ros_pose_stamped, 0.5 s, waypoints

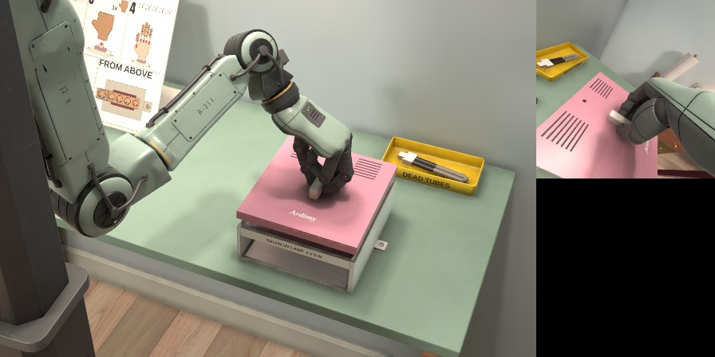R 430 -276 135, 0 -1 -100, -7 -100 1, 11, tips 20 41 148, 31 71 150, 8 71 150, -14 52 68. Base. Camera -609 -530 1017, 73 25 -64, 33 -94 1
pose: {position: {x: 0.4298, y: -0.2762, z: 0.1346}, orientation: {x: 0.999, y: -0.037, z: -0.002, w: 0.005}}
gripper: {position: 0.0109}
thumb: {thumb_x: 0.0201, thumb_y: 0.0407, thumb_z: 0.1481}
index: {index_x: 0.0312, index_y: 0.0706, index_z: 0.1500}
middle: {middle_x: 0.0082, middle_y: 0.0708, middle_z: 0.1498}
ring: {ring_x: -0.0135, ring_y: 0.0515, ring_z: 0.0676}
base: {forward: 0.0000, left: 0.0000, turn_left: 0.000}

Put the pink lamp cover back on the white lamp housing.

pose: {position: {x: 0.4300, y: -0.2756, z: 0.1249}, orientation: {x: 0.999, y: -0.037, z: 0.000, w: 0.008}}
gripper: {position: 0.0000}
thumb: {thumb_x: 0.0229, thumb_y: 0.0674, thumb_z: 0.1377}
index: {index_x: 0.0287, index_y: 0.0571, index_z: 0.1451}
middle: {middle_x: 0.0072, middle_y: 0.0582, middle_z: 0.1433}
ring: {ring_x: -0.0135, ring_y: 0.0507, ring_z: 0.0681}
